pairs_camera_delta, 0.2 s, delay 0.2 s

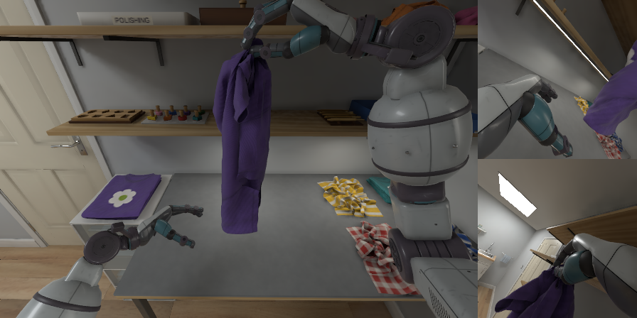R 39 -210 381, -78 30 55, -51 -82 -26, 0, tips 23 68 148, 31 87 154, 5 87 153. L -151 225 634, 95 27 15, -2 51 -86, 110, tips 21 7 153, 30 -124 155, 6 -123 155. Base. Head 0 32. Camera 1521, 0 -85 -52

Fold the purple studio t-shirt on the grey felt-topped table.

R: position x=+0 y=+0 z=+0 rotation rx=+0.0 ry=+0.0 rz=+0.1 thumb thumb_x=+3 thumb_y=+21 thumb_z=-13 index index_x=-1 index_y=-21 index_z=-7 middle middle_x=+0 middle_y=-7 middle_z=-2 | L: position x=+31 y=-9 z=-9 rotation rx=+0.0 ry=+0.0 rz=+0.1 grip=-1 thumb thumb_x=+0 thumb_y=-1 thumb_z=+0 middle middle_x=+0 middle_y=+1 middle_z=+0 | base forward=+0 left=+0 turn_left=+0.0 | head pan=-0.1 tilt=+0.0
